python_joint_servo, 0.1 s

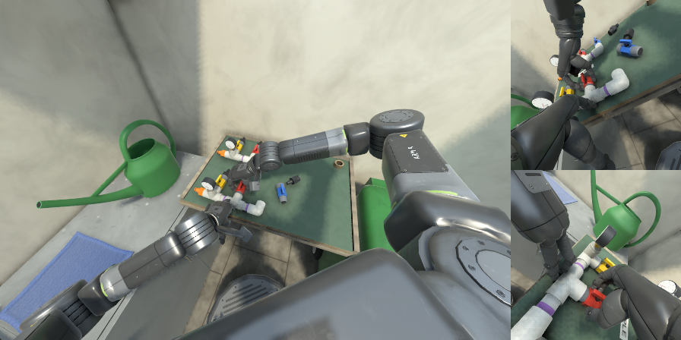R joints 82 45 -108 107 62 -34 21, 440 -106 41, 0 -1 -100, 61 80 -1, 26, tips 15 25 124, 24 66 126, 7 66 125, -10 43 56, -22 42 51. L joints 36 22 -71 125 13 -88 52, 320 -21 39, 0 0 -100, -88 48 0, 96, tips 15 12 123, 24 -105 124, 6 -106 125, -10 -40 66, -21 -39 60. Torso joints 371. Base. Head -20 49. Camera 66 -28 599, 61 -23 -76, -35 -94 0
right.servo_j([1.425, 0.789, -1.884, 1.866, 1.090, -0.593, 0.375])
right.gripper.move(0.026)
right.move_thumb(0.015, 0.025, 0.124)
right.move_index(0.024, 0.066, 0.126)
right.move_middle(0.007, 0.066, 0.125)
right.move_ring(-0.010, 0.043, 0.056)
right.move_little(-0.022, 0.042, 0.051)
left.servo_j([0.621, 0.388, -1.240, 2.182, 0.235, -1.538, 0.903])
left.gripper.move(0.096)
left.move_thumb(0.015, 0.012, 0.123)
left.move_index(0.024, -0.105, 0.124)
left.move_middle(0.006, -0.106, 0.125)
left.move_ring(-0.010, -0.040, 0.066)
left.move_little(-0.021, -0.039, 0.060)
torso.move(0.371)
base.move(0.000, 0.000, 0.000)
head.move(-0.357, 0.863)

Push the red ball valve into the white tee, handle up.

right.servo_j([1.425, 0.789, -1.884, 1.867, 1.089, -0.593, 0.375])
right.gripper.move(0.029)
right.move_thumb(0.015, 0.023, 0.125)
right.move_index(0.024, 0.067, 0.126)
right.move_middle(0.007, 0.069, 0.126)
right.move_ring(-0.011, 0.043, 0.056)
right.move_little(-0.021, 0.041, 0.052)
left.move_thumb(0.015, 0.011, 0.123)
left.move_index(0.023, -0.106, 0.124)
left.move_middle(0.006, -0.107, 0.125)
